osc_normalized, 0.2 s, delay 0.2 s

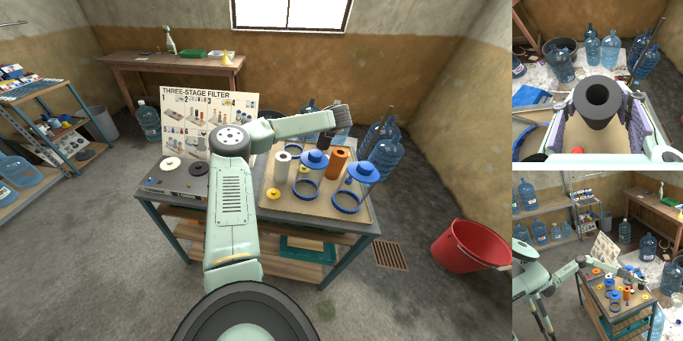R 897 -410 118, 72 -33 -61, -42 -91 0, 56. Camera 238 -10 557, 70 -9 -70, -12 -99 0

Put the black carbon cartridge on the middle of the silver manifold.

[0.001, 0.004, 0.297, 0.002, 0.017, 0.042, 0.15]
